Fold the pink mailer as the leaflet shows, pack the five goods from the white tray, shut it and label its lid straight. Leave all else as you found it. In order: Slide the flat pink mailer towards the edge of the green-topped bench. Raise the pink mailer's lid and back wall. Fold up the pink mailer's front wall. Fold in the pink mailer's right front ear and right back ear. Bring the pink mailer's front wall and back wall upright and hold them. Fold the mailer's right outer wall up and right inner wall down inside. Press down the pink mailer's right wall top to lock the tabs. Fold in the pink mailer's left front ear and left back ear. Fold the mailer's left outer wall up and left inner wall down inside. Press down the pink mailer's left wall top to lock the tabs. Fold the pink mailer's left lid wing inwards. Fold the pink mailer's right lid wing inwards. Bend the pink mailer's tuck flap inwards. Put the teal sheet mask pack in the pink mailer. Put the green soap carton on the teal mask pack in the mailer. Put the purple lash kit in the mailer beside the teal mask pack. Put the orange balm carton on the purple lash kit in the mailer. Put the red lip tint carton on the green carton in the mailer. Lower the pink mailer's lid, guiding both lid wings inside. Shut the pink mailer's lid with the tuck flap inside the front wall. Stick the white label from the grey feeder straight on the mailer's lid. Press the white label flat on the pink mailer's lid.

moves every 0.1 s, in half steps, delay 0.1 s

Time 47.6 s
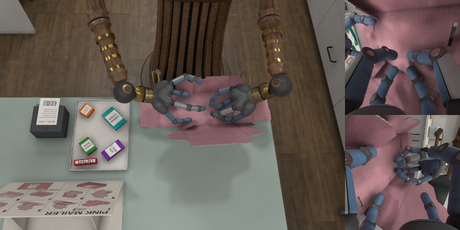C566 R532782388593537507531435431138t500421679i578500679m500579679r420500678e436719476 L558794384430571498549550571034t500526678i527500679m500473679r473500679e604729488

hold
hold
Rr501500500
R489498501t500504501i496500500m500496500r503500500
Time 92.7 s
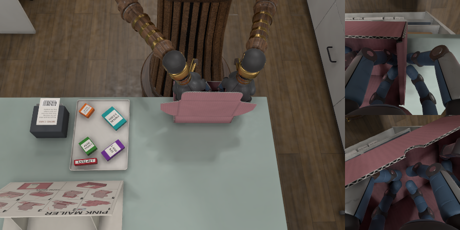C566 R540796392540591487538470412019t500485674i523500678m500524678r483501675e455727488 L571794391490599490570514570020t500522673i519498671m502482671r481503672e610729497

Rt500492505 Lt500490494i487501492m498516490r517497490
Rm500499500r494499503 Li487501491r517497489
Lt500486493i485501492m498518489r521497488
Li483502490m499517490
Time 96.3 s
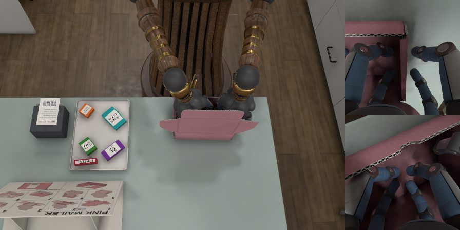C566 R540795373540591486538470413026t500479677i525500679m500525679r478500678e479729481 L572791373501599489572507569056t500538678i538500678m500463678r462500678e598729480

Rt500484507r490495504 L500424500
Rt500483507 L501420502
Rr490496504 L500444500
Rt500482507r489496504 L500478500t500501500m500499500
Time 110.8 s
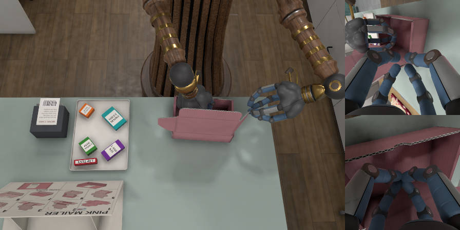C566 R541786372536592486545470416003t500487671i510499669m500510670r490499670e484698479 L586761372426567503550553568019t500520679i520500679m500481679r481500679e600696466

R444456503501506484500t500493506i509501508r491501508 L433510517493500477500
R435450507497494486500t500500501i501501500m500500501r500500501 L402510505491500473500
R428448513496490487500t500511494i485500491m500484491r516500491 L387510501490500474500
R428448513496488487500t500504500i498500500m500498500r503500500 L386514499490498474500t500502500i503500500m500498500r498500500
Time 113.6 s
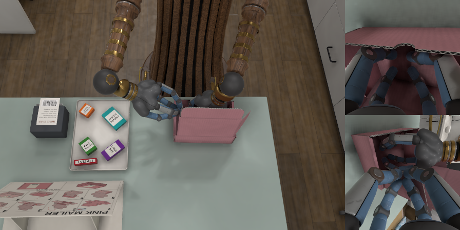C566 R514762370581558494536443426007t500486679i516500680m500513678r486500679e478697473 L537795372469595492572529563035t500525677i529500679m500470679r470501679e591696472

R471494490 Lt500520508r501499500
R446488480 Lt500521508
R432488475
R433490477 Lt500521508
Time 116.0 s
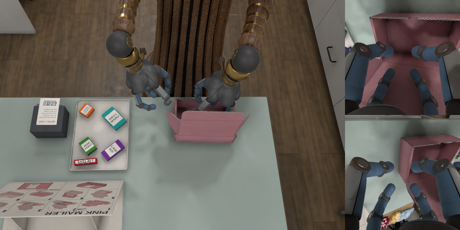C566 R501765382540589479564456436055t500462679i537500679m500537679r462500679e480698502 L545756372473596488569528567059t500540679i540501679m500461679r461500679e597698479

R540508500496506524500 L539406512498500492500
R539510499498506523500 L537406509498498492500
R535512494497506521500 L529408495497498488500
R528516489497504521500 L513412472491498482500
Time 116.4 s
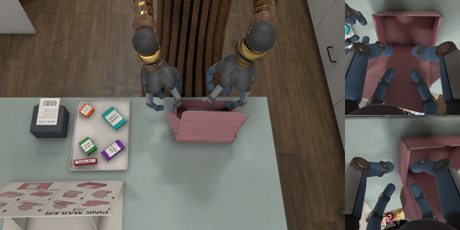C566 R508767381525594475567465435055t500462679i537500679m500537679r462500679e480698502 L553738374478597486570526567060t500540679i540501679m500461679r461500679e597698480

R523522484498504519500 L497414453487496477500e448490447
R521524483498506519500 L488416444484494477500
R515530486499504516500 L485428450485494478500
R509538487500502509500 L491452467489496483500
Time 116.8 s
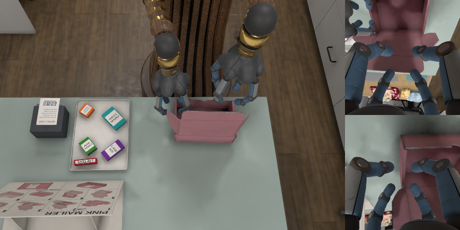C566 R513772378509596473569475432055t500462679i537500679m500537679r462500679e481698497 L554720365492597477571522567060t500540679i540500679m500461679r460500679e589696470

R506550488500502504500 L495476485
R502556490 L500488496
R502544495 L503496501
R501518497
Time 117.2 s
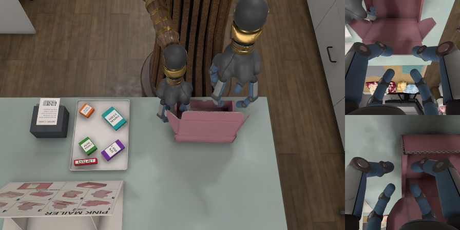C566 R514783374504596474569478431055t500462679i537500679m500537679r462500679e482699492 L553713359499596473572520567060t500540679i540500679m500460679r460500679e584694465

R500502500
L499500503499500498500
Rt500505500i494500500m500495500r505500500
Rt500511500i488500500m500489500r511500500
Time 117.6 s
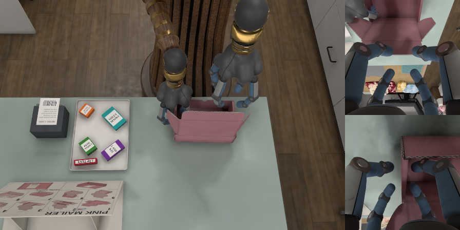C566 R514785374504596473569478431055t500462679i537500679m500537679r462500679e482699491 L553713359500596472572519567060t500540679i540500679m500460679r460500679e584694465

Rt500512500i487500500m500488500r512500500
Rt500512500i486500499m500488500r512500500
Rt500512500i487500499m500487500r513500500
Rt500505500i494500499m500492500r511500500 L502498504
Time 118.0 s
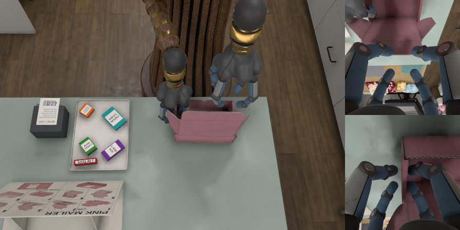C566 R514785374504596473569478431029t500476679i523501679m500525679r475500679e482699491 L553713359500596472572519567060t500540679i540500679m500460679r460500679e584694465

Rt500505500i494499500m500494500r506500500
Rt500504498i494499497m500494497r505500497
Rt500512494i483499491m499484491r514500491
Rt500517489i475500483m499475483r523500484
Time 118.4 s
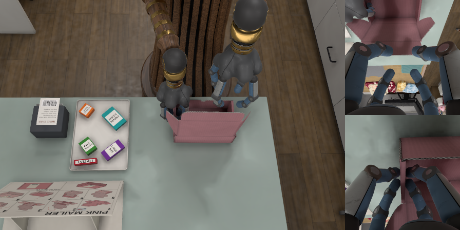C566 R514785374504596473569478431018t500481679i519500680m501519680r481500680e482699491 L553713359500596472572519567060t500540679i540500679m500460679r460500679e584694465

Rt500515491i478499486m499479486r520501487
Rr517502490
Rt500515491i475496484m497477485r519504488
Rt500517489i473495481m497475483r522505486
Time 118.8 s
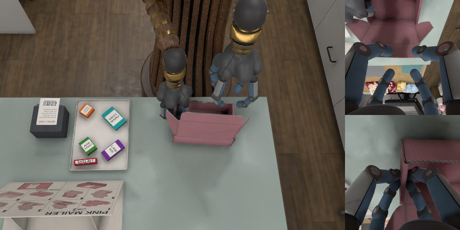C566 R514785374504596473569478431010t500485677i515503677m502515677r487497676e482699491 L553713359500596472572519567060t500540679i540500679m500460679r460500679e584694465

Ri472495481m497474483
Ri473494481
Rr521506486
Ri472493481 L502498504
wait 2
R501500502t501517489i472492481m496475483r521507486 L499524470501504502500
L494552438504508500500
L495562429509506500500
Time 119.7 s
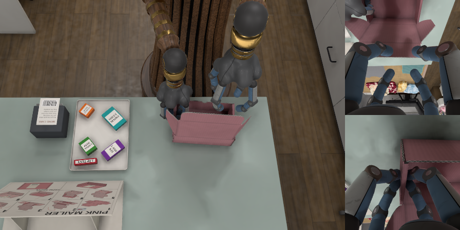C566 R514785374504596473569478431010t500485677i515503677m502515677r487497676e482699491 L553717355499596473573519566060t500540679i540500679m500460679r460500679e583694464

R500500500i472491480r521509486 L497562435511502499500
L497562439512500501500
L497560444515500499500
L499558447520500499500
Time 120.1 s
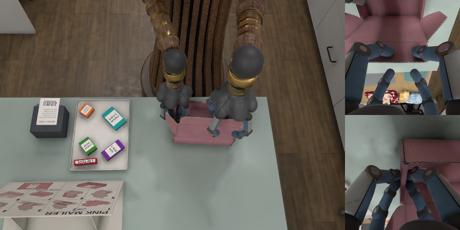C566 R514786373504596474569478431010t500485677i515503677m502515677r487498676e482699491 L552731341499599483574512566060t500540679i540501679m500460679r460500679e578689452

Rt501518488i472489479m495474482r521510486 L500556449524500499500e464446411
L500550453524500499500i499499500
L495542462520500499500
Rt501518488i471488479m495473481r522511485 L499538465517500498500
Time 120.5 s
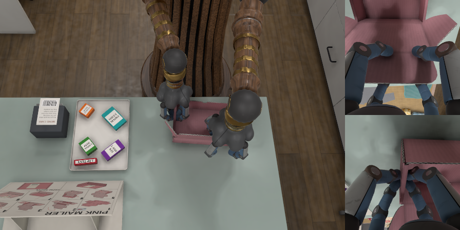C566 R514785374504596474569478431010t500485676i515503677m502515677r486498676e482699491 L551744330500600503574498567060t500540679i540501679m500460679r460500679e571678434

Rt501519488 L500534467
Rt501519488m495472481 L500526469489500501500t500499500
Rt501519488i470487478r522512485 L501520475472500502500
Rt501519488 L500512487463500502500i499498500
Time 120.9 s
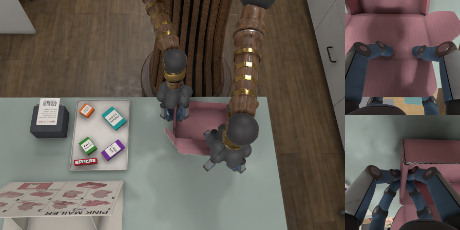C566 R514785374504596474569478431010t500486676i515503677m502515677r486498676e482699491 L551751323501600504574497567060t500540679i540501679m500460679r460500679e570669422

Rt501519488 L500506496461500501500
Rt501518488i471486479r522513486 L501502502459498502500t500501500
Rt501518488m495473481 L500500504459500502500i498498499
Rt502518488i471485479r521514486 L501500506459500502500
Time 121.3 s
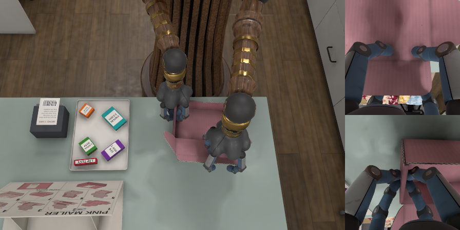C566 R514785374504596473569478431010t500486676i515503677m502515677r486498676e482699491 L551752320499597476574517565060t500540679i541501679m500460679r460499679e573681437

Rt502518488 L502502508459500502500r500501500
Rt502518488m494473481 L503506512459500502500i497496500
Rt502518488i471484478 L503508514458498500500i497496500
Rt502518488r521515485 L503512516456498501500m501501499
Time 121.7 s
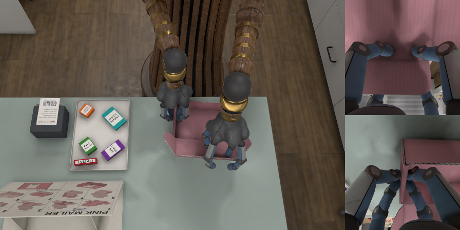C566 R514785374504596473569478431010t500486676i515503677m502515677r486498676e482699491 L551752321497587451574535558061t500540679i540500678m499459679r460499679e580691454

Rt502518488i471483478 L502516519456500501500r501501499
Rt502518488r521516486 L502518523456500501500i499499501
Rt502518488 L504518531459498502500r502502499
Rt502518488 L504518545459500502500i502502502
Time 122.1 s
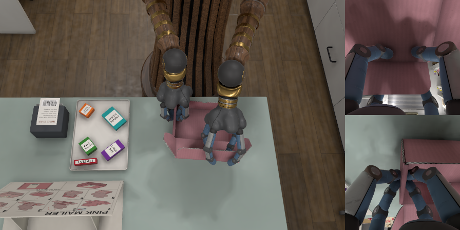C566 R514785374504596474569478431010t500486676i515503677m502515677r486498676e482699491 L551754324497569427573551545059t500538678i536496677m499460678r460499679e589696471

Rt502518488i471482478r521517486 L504516554461500501500i504503502m501501500
Rt502518488 L504512558470500501500
Rt502518488 L502510550479500502500t500504502i506504503m504504499r505504499
Rt502518488m493473481 L501510530t500505502i507503503r507505498
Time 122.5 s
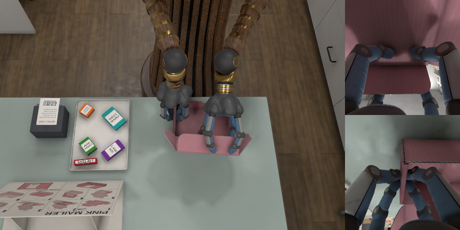C566 R514786374504596473569478431010t500485676i515502677m502515677r486498676e482699491 L552754334496549413573561532062t500538678i536498678m495457680r455497680e599699485

Rt502518488 Lt500504502i506503502m507506499r509506498
Rt502518488 Li506503502m508507499r510507498
Rt502518488 Li507503502m508507498r511507497
Rt502518488 Lm509508498r511507497
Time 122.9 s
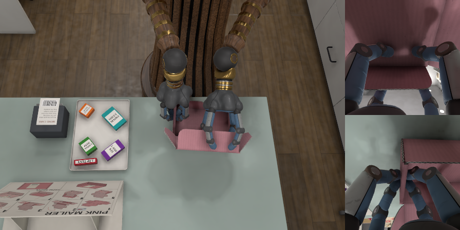C566 R514785374504596473569478431010t500485676i515502677m502515677r486498676e482699491 L552754335496547412572562530063t500540679i538500679m496458680r456498680e602699488

Rt502518488 Lm509507497r511507496
Rt502518488 Li507501502m509507497r511507496
Rt502519488 Lm509507497r511506496
Rt502519488 Lr511506496
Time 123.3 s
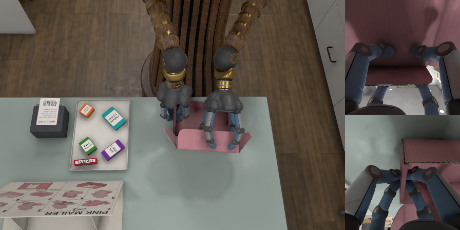C566 R514785374504596473569478431010t500485676i515502677m502515677r486498676e482699491 L552754335496547412572562530061t500540679i538500679m499460679r458500680e602699488

Rt502519488 Lm508507497r511505496
Rt502518488
Rt502518488 Lt500503500i508501501m508507497r511505495
Rt503518488i471483479m492474482 L501504497506500499500
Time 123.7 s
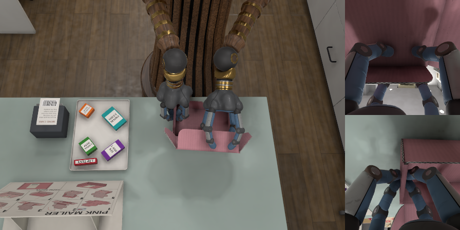C566 R514785374504596474569478431010t500485677i515502677m502515677r486498676e482699491 L552754335496547412572562530060t500540679i539501679m500460679r459500680e602699488

Rt503518488 L501494479517500498500r512505495
Rt503518488 L498480468528500498500
Rt503518488 L497468475535500499500t500497499i497498499m500504498r504500498
Rt503518488 L497458495537502498500t500493498i488498497m496506499r504497499
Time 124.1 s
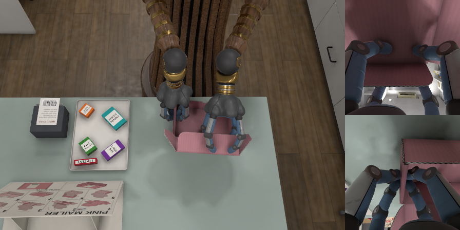C566 R514785374504596474569478431010t500485676i515502677m502515677r486498676e482699491 L552752331497559419573557539058t500543679i546502680m506465677r466504676e598698483

Rt503518488 L499452521535502499500t500489496i482498494m494509497r507496498
Rt502514492i476490484m496480487r517508490 L501448539530500499500t500491497i485499495
Rt501505497i492496496m498493496r506504497 L504444558521500498500t500504502i504499503m498492503r491499504
Rt500499500i501500500m500501500r499500500 L505438569513500498500t500507503i510500504m500488504r488500504
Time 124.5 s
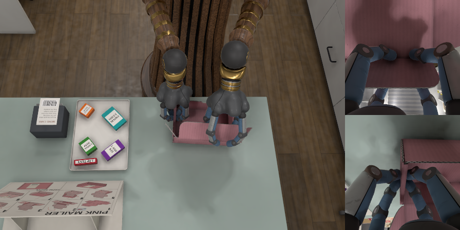C566 R514786374504596474569478431011t500485677i515503677m502515677r486498676e482699491 L552741338496577437574545550042t500533676i530500675m500472675r471500675e595698479

R500496504t500499500i501500500 L504432573506498499500
Rt500498500i501499500m499502500r498501500 L504428573504498500500i504500501
Rt500498499i502499499m499502499r497501500 L511440573508498503500
R500498500t500494500i507498500m498506500r493502501 L521460570513496509500
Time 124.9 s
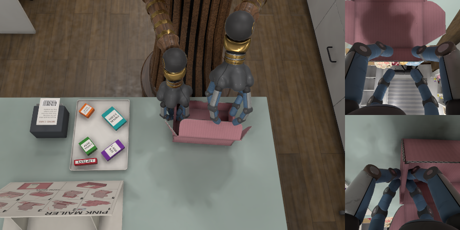C566 R514785374504596473569478431015t500483677i517504678m503518677r484497676e482699491 L553728352497579439573543552059t500539679i540500679m500461679r460500679e599699484

Rt500485501i515497500m498515501r484503502 L540490559516494519500
Rt500480502i521497501m498519502r478503502 L557514548515490526500
Rt500486501i515498501r484501501 L563524543515488531500e546496544
Rr491500501 L563526543514488533500
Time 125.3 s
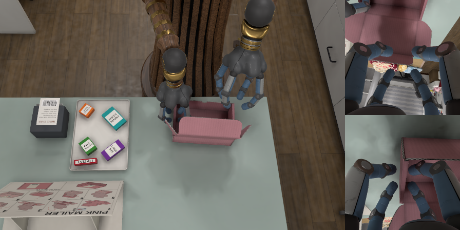C566 R514785374504596473569478431051t500464678i535500678m500535678r465500678e482699491 L563728365485585449561549563060t500540679i540500679m500460679r460500679e609698495

Ri502500501 L563526543514488533500
Rt500500501 L565526542513488531500
L563526543513490531500
L560526542513490531500
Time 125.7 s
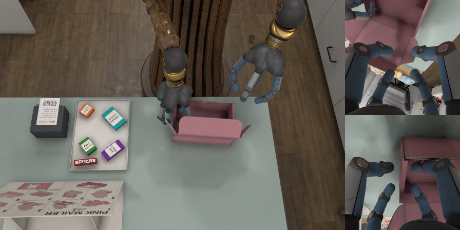C566 R514785374504596473569478431055t500463679i537500679m500538679r462500679e482699491 L576734374469584455542555573060t500540679i540500679m500460679r460500679e616696506

L562526541513488531500
L563528543513488531500
L561528544513490531500
L560526542513490531500
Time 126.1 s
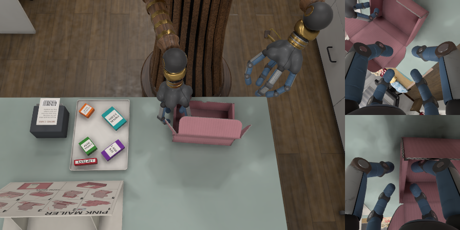C566 R514785374504596473569478431055t500463679i537500679m500538679r462500679e482699491 L588739382455579459524555580060t500540679i540500679m500460679r460500679e619695514

L560526542513488531500
L555526540512490530500
L534516524509494518500
L511504508
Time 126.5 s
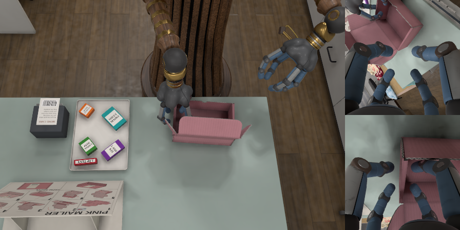C566 R514785374504596473569478431055t500463679i537500679m500538679r462500679e482699491 L600745391441571462505551586060t500540679i540500679m500460679r460500679e619693519

hold
hold
hold
hold
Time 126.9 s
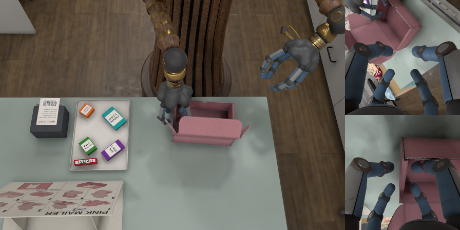C566 R514785374504596473569478431055t500463679i537500679m500538679r462500679e482699491 L600745391440571462505550587060t500540679i540500679m500460679r460500679e619693519

hold
hold
L496500502
hold
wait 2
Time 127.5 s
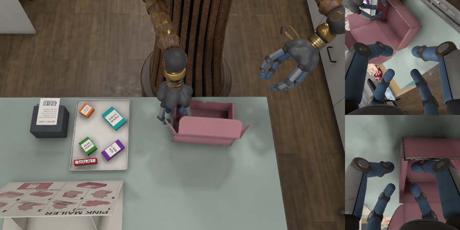C566 R514785374504596473569478431055t500463679i537500679m500538679r462500679e482699491 L600745391440571463505550587060t500540679i540500679m500460679r460500679e619693519

R499452512
R495408522t500498500i502500500m500502500r498500500
R475402530507504492500
R450416535515506484500
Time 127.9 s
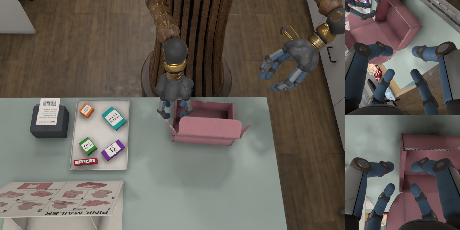C566 R514773377505596474569478431057t500462679i538500679m500539679r462500679e481698495 L600745391440571463505550587060t500540679i540500679m500460679r460500679e619693519

R430428530515506475500
R414438524513508472500
R404446513504508467500
R398450505496508464500
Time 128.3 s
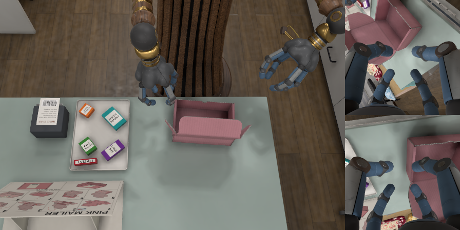C566 R498757383522596481560472425059t500461679i539500679m500540679r461500679e480698499 L600745391440571463505550587060t500540679i540500679m500460679r460500679e619694519

R395452504493510463500
R403456502492510466500
R440474500494506478500
R479490502 L499500503
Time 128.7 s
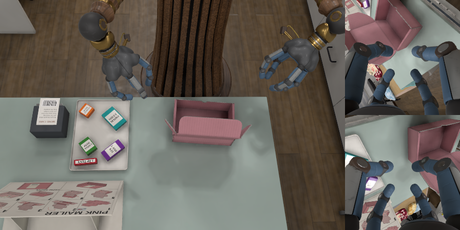C566 R478748383543586474545454424059t500461679i539500679m500540679r461500679e480698500 L600745391440571463505550587060t500540679i540500679m500460679r460500679e619693519

hold
R501498502
hold
hold
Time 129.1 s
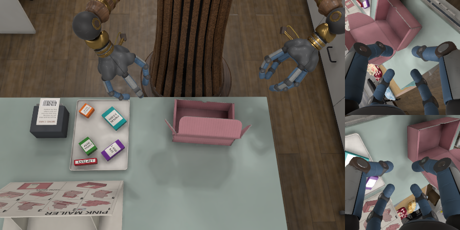C566 R478747383544586474545454424059t500461679i539500679m500540679r461500679e480698499 L600745391440571463505550587060t500540679i540500679m500460679r460500679e619693519

R498504501 L499502503e506504499
R498516501e501518497 L498516501e506518499
R501530502e501532497 L498530501e501532497
R501536502e500538500 L501534502e499538498
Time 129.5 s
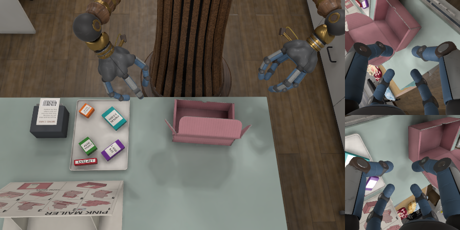C566 R477750383544586474545454424059t500461679i539500679m500540679r461500679e480700499 L600748391440571463505550587060t500540679i540500679m500460679r460500679e620695519

R499528503e500532500 L501528502e500532500
R499512503e499516498 L499514503e499516498
Le499504498
hold
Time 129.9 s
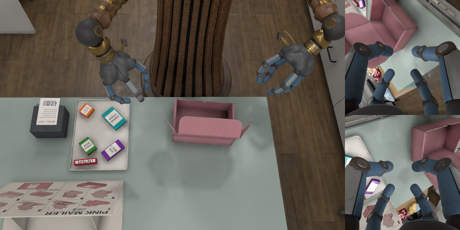C566 R478755383544586474545454424059t500461679i539500679m500540679r461500679e480706499 L600753391440571463505550587060t500540679i540500679m500460679r460500679e620701519

hold
hold
R475522490510492520500t500498500i502500500m500501500r498500500
R452546479517484539500t500492500i507500500m500507500r493500500
R444554472520482546500t500487500i513500500m500513500r487500500
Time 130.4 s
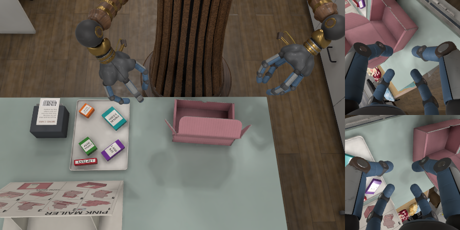C566 R475757382540589477549458424060t500460679i540500679m500540679r460500679e479706496 L600753391440571462505550586060t500540679i540500679m500460679r460500679e620701519

R445556473523482547500t500484500i517500500m500517500r483500500
R445556478521484543500t500487499i515500500m500515500r485500500
R446558484516488537500
R445564491510492524500t500496500
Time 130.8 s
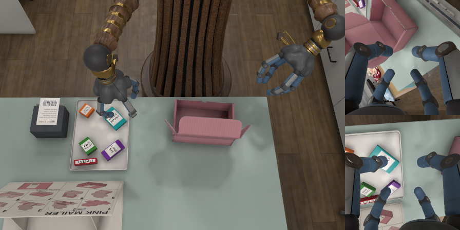C566 R462770376512599495568489428092t500444679i555500679m500555679r444500679e478706481 L600753391441571463505550587060t500540679i540500679m500460679r460500679e620701519

R448566498504496513500 L500498504
R465542501
hold
hold
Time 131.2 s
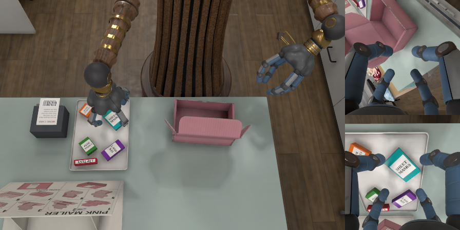C566 R452782375501600501572500430100t500440679i560500679m500560679r440500679e478706475 L600753391441571463505550587060t500540679i540500679m500460679r460500679e620701519

hold
hold
R499500503
R497516499
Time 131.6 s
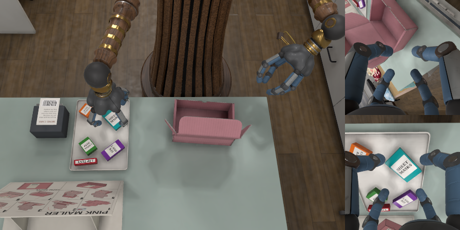C566 R452782375500600500571500430100t500440679i560500679m500560679r440500679e478706476 L600753391440571463505550587060t500540679i540500679m500460679r460500679e620701519

R497546493500502500500
R498562492
R498558496498502501500
R498538501
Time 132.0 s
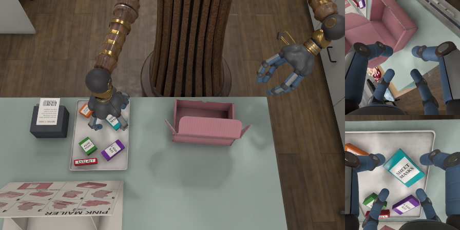C566 R451791374500600501571501429100t500440679i560500679m500560679r440500679e477705473 L600753391441571463505550587060t500540679i540500679m500460679r460500679e620701519

R500516504
hold
R500502504500500500500
Rt500506500i495500500m500495500r505500500
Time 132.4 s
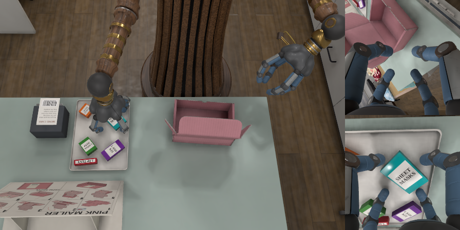C566 R451796374500600500570500429100t500440679i559500679m500560679r440500679e477705473 L600753391440571463505550587060t500540679i540500679m500460679r460500679e620701519

hold
Rt500506500
Rt500506500i495500500m500495500r505500500
Rt500506500i495500500m500495500r505500500
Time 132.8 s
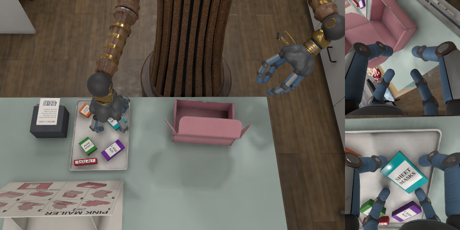C566 R451796374500600500570500429091t500445679i556500679m500556679r444500679e477705473 L600753391440571463505550587060t500540679i540500679m500460679r460500679e620701519

Rt500506500r505500500
R501502502t500500499i495500500m500501500r505500500
Ri496500500r505500500
Ri496500500r504500500
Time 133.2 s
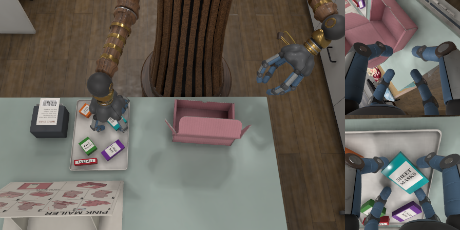C566 R451796374500600500570500429087t500448680i551500679m500555679r449500679e477705473 L600753391440571463505550587060t500540679i540500679m500460679r460500679e620701519

Ri496500500r504500500
Ri496500500r504500500
Rt500499500i496500500r504500500
Ri496500500r504500500
Ri501500500r504500500
